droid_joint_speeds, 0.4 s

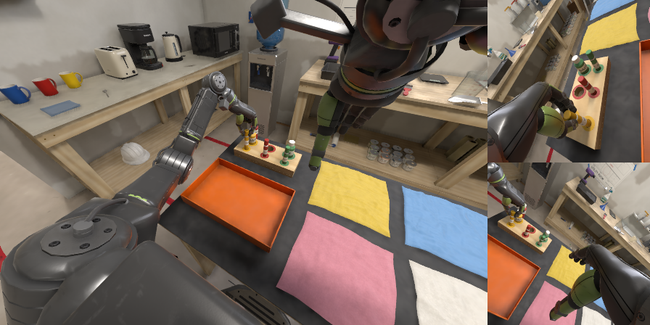R joints 127 13 -79 107 -87 101 -85, 360 34 343, 0 0 -100, 100 0 0, 96, tips 15 -12 123, 21 106 124, 4 106 125, -13 107 122, -28 104 102. L joints 57 31 -11 70 61 -98 -41, 591 310 131, 1 -1 -100, -65 76 -2, 10, tips 15 -33 125, 24 -58 125, 6 -58 127, -10 -43 56, -22 -42 50. Torso joints 368. Base. Head 30 45. Camera 94 42 520, 62 35 -71, 49 -87 0

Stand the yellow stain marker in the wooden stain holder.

[0.00, 0.00, 0.00, 0.00, 0.00, 0.00, 0.00, 0.00, 0.000, 0.000, 0.000, 0.000, 0.000, 0.000, 0.000, 0.000, 0.000, 0.000, 0.000, 0.000, 0.000, 0.000, 0.000, -0.06, 0.00, 0.00, 0.01, 0.00, 0.05, -0.02, 1.00, 0.000, 0.000, 0.000, 0.000, 0.000, 0.000, 0.000, 0.000, 0.000, 0.000, 0.000, 0.000, 0.000, 0.000, 0.000, 0.000, 0.000, 0.000, 0.000, 0.00, 0.00]
